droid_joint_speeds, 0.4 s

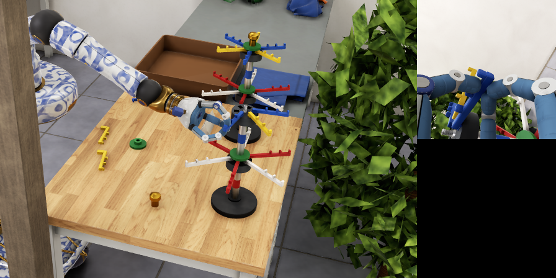R joints 45 59 42 75 -5 -28 151, 833 -264 320, 97 -23 -9, -8 7 -99, 6, tips 0 -16 133, 6 6 131, -5 6 130. Torso joints 588. Base. Camera 1071 -1540 1132, -19 82 -55, 96 27 7

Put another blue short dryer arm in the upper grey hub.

[0.02, 0.02, 0.06, 0.00, 0.03, 0.00, -0.08, 0.94, 0.000, -0.038, 0.022, 0.032, 0.025, 0.027, -0.033, 0.025, 0.027, -0.002, 0.000, 0.000, 0.000]
